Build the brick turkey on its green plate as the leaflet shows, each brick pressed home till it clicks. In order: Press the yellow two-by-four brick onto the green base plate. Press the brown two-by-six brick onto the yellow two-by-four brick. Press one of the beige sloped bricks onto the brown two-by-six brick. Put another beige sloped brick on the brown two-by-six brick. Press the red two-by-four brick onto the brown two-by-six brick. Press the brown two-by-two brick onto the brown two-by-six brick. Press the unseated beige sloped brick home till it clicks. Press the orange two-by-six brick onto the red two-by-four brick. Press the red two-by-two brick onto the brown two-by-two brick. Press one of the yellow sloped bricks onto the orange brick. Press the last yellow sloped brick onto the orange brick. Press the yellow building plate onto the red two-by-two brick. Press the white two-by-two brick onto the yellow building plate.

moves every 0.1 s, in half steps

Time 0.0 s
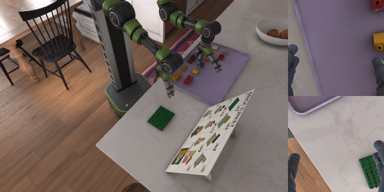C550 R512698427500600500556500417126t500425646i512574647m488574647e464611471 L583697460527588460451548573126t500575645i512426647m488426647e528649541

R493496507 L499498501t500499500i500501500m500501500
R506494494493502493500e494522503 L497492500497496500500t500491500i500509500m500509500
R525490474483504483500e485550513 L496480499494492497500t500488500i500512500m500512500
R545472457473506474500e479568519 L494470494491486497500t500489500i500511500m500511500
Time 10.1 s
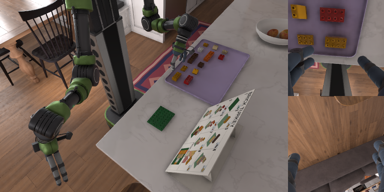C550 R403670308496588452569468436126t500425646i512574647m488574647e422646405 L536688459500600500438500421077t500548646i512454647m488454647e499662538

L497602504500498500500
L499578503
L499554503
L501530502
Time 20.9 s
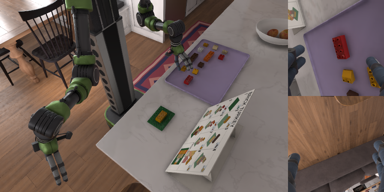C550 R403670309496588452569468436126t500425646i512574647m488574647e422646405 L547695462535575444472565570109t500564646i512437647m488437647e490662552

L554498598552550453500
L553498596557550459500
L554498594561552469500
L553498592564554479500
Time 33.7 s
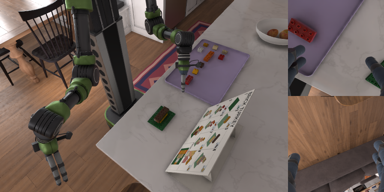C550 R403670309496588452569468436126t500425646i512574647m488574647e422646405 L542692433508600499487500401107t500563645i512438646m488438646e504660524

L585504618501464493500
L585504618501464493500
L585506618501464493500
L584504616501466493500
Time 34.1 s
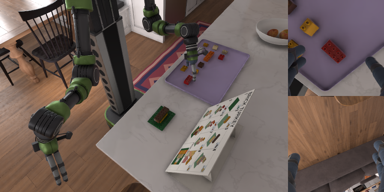C550 R403670309496588452569468436126t500425646i512574647m488574647e422646405 L555693450511599501506500400107t500562645i512438646m488438646e501662536

L586504615501466493500
L586504615502464492500
L585506618503464494500
L585504618503464494500
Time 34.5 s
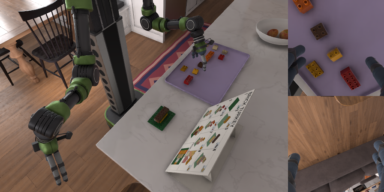C550 R403670309496588452569468436126t500425646i512574647m488574647e422646405 L572694472515599504529500404107t500562645i512438646m488438646e497662542

L585506618503464494500
L586504615503464494500
L586506615503464494500
L587506617503464494500
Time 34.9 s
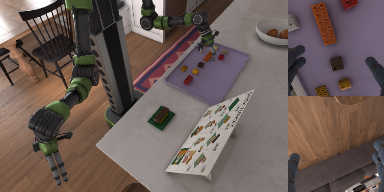C550 R403670309496588452569468436126t500425646i512574647m488574647e422646405 L587695492516598509549500413107t500562645i512438646m488438646e497662543

L587506617505464493500
L587504617505464493500
L586506615505464493500
L585512613504466495500
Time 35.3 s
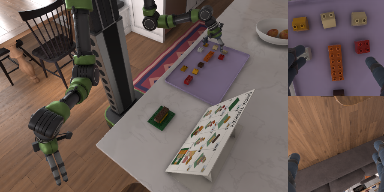C550 R403670309496588452569468436126t500425646i512574647m488574647e422646405 L600696509517598514564500423107t500562645i512438646m488438646e500662543

L576520602504468495500
L563528586504472495500
L542534557504480495500
L523536533503488496500
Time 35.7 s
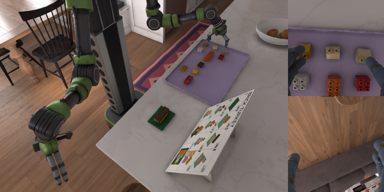C550 R403670309496588452569468436126t500425646i512574647m488574647e422646405 L612701525516597519577500436107t500562645i512438646m488438646e506662542

L508524511
L501512506
hold
hold
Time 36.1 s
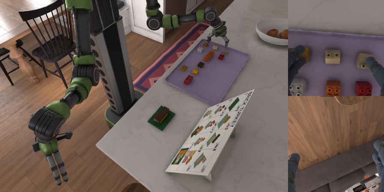C550 R403670309496588452569468436126t500425646i512574647m488574647e422646405 L613703526517597520578500437107t500562645i512438646m488438646e506662542

hold
L498504501500498500500t500495500i500505500m500505500
L496508502500494500500t500488500i500513500m500513500
L494516501500492500500t500488500i500513500m500513500
L491520500500490500500t500488500i500513500m500513500
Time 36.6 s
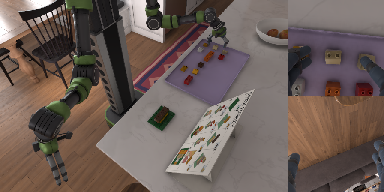C550 R403670309496588452569468436126t500425646i512574647m488574647e422646405 L612705526516597521580500440084t500552645i512450646m488450646e505662542

L489524501500492500500t500488500i500513500m500513500
L492526502500492500500t500488500i500512500m500513500
L495524503t500488500i500512500m500512500
L498520501t500499500i500501500m500501500
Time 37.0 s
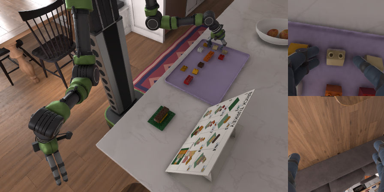C550 R403670309496588452569468436126t500425646i512574647m488574647e422646405 L611709526515597521582500443057t500538645i512464646m488464646e504662542

Lt500492499i500507500m500506500
Lt500497500i500503500m500503500
L499502503t500495500i500505500m500505500
Lt500495500i500504500
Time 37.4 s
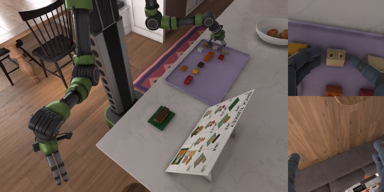C550 R403670309496588452569468436126t500425646i512574647m488574647e422645405 L611710525515597521582500443050t500534645i512468646m488466646e504662542

Lt500484496i500512498m500513498
Lt500481495i500514497m500515497
Lt500487497m500513498
Lt500493499i500508499m500508499
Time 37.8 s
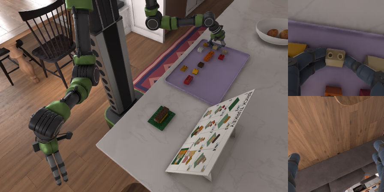C550 R403670309496588452569468436126t500425646i512574647m488574647e422646405 L611710525515597521582500443028t500521642i512476645m488475645e504662542

Lt500493499i500509499m500508499
L499498503t500491498m500509499
L499490503t500490497i500509498
L498480501500502500500t500489497i500510498m500510498
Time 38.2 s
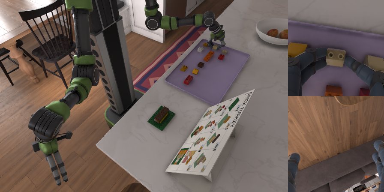C550 R403670309496588452569468436126t500425646i512574647m488574647e422646405 L611709525515597521582500443027t500521643i512478646m488477646e504662542

L491460491500508500500t500488496i500511497
L478446476500514500500m500511497
L456444449500522500500t500487496
L438452425500530500500i500512497
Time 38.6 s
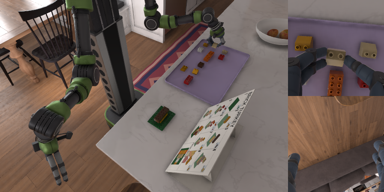C550 R403670309496588452569468436126t500425646i512574647m488574647e422646405 L607701520517596520577500436027t500521644i512478646m488477646e502662543

L423464405500534500500
L417474399498536501500
L416482398498536501500
L416486398498536501500
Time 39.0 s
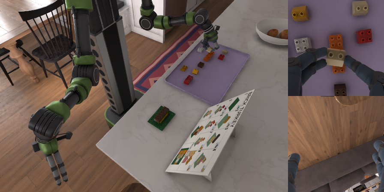C550 R403670309496588452569468436126t500425646i512574647m488574647e422646405 L594697504521596517564500423026t500521644i512478646m488477646e495662544

L416490398498536501500
L416488398498534501500
L416490398499534503500
L416488398498536501500
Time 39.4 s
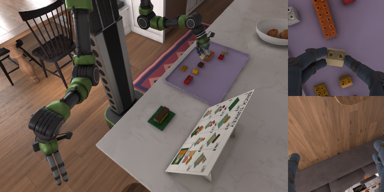C550 R403670309496588452569468436126t500425646i512574647m488574647e422646405 L578695484524596512544500410026t500521644i512478646m488477646e492662546

L417488395498536501500
L418488397498536501500
L418488397498536501500
L416488398498536501500
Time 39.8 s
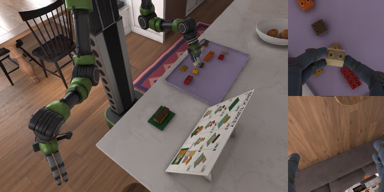C550 R403670309496588452569468436126t500425646i512574647m488574647e422646405 L564693466526596506524500403026t500521644i512478646m488477646e494662546

L416488398498536501500
L416486398498534501500
L416488398499534503500
L416486398499536503500
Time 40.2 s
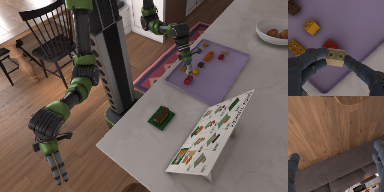C550 R403670309496588452569468436126t500425646i512574647m488574647e422646405 L550691448526596501503500400026t500521644i512478646m488477646e497662540

L416488398501536502500
L418488397498536501500
L418488397498536501500
L416488398498536501500
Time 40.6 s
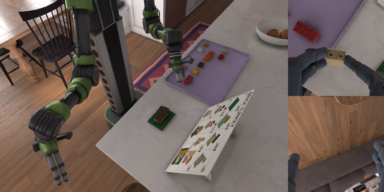C550 R403670309496588452569468436126t500425646i512574647m488574647e422646405 L535689429526597496482501402026t500521644i512478646m488477646e500661530

L416488398498536501500
L416492398498536501500
L418494397498536501500
L418496397498536501500
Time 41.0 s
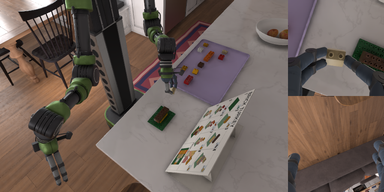C550 R403670309496588452569468436126t500425646i512574647m488574647e422646405 L521688411524597490461501408026t500521644i512478646m488477646e500658517

L416498398498534501500
L418502401498534501500
L427512412498532501500
L439522426498528501500
